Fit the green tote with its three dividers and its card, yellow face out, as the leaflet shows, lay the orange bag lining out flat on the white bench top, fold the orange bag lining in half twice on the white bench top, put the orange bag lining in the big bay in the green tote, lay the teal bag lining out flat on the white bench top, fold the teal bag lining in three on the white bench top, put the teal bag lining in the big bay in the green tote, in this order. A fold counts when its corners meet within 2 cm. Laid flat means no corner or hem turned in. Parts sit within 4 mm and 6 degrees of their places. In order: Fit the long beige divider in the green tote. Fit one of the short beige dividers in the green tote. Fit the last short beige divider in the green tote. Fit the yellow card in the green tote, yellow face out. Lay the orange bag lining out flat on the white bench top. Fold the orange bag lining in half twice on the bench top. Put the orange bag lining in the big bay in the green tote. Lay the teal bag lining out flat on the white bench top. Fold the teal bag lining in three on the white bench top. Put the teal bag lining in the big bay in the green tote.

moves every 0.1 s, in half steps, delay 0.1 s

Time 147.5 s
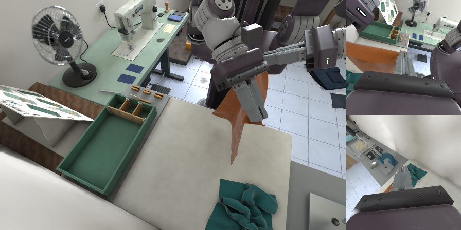C557 R535577297536551422409500459002e522525408 L553577344418549529532500595002e611522390

R425526532504506502500e488500510 L427526535497500497500e484490509
R425534532507506502500e478500508 L430534535499498496500
R428544532508504504500e476502502 L429542534499498496500
R429550531507502505500e473506496 L430548535498500494500
R429554531507502505500e472510492 L432552534498500494500
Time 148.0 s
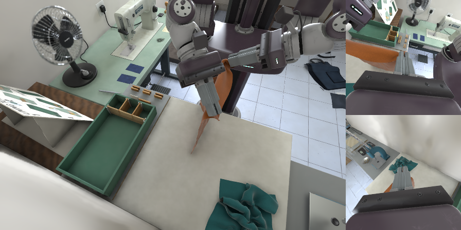C557 R516586305531556423407500463002e516525410 L533586352419552528532499595002e606522390

R429554531508502504500e469512492 L433552533496500495500
R434556530508502504500e470514489 L436552533496500495500
R439558527507500502500e468516487 L439554530498500494500
R444558526507500502500e469518485 L445556528498500494500
R445560525508500504500e467520483 L448558525496498493500
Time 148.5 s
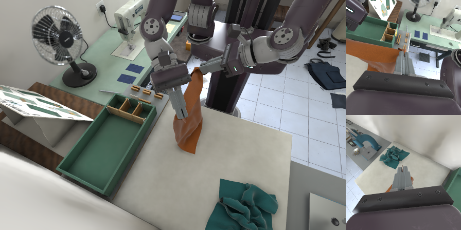C557 R499601313529561426407500463002e508529407 L516601360423558527533499594002e596526386

R447558524507502505500e466522481 L448560525496498493500
R450558524505502503500e465522483 L448560525496500493500
R450560524505500503500 L448560525498500494500
R453556521505500503500 L452556524498500494500
R470536514 L472534516
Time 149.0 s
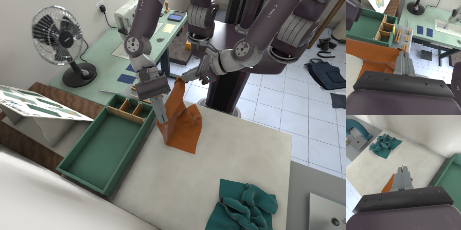C557 R484617319528566430407500463002e498535402 L502617367427563526533499595002e583533382

hold
R504498502501500502500
L504498502
hold
hold
